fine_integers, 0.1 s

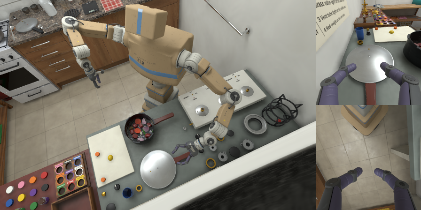R 337 -311 1015, 0 0 -100, 78 62 0, 25, tips 0 -21 146, 0 20 147. L 491 433 941, 72 -51 -47, -57 -82 0, 52, tips 0 34 146, 0 -34 146. Base. Camera 653 502 1970, -35 -31 -88, -53 84 -8
33738,-31139,101544,13644,28269,6,2496,0,-2110,14642,0,2046,14665,49121,43254,94138,23417,-7425,14088,5164,0,3417,14616,0,-3407,14640,0,0,0

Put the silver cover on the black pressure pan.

33764,-31134,101536,13647,28265,5,2454,0,-2108,14647,0,1963,14610,48942,43261,91258,23417,-7418,14096,5217,0,3438,14619,0,-3460,14654,-14,8,2
